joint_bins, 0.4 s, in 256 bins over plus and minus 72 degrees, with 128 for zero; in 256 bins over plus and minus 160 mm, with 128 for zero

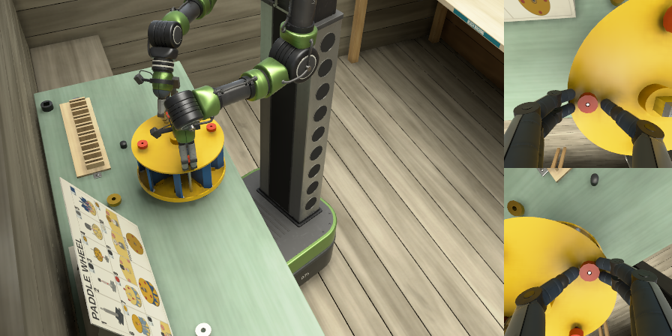R joints -30 -17 114 8 -57 167, 367 -38 187, 0 0 -100, -75 -66 0, 26, tips 0 -22 144, 12 20 145, -12 22 147. L joints -1 0 98 39 -112 75, 431 150 187, 0 0 -100, -45 -89 0, 36, tips 0 27 145, 12 -26 146, -12 -26 147. Torso joints 816. Base. Camera 978 1082 1230, -45 -54 -71, -77 64 -1

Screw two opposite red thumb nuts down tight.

128 128 129 128 127 128 89 128 120 129 128 137 129 128 133 128 130 116 141 129 167 179 73 128 128 128 128 128 128 128 128 128 128 128 128 128
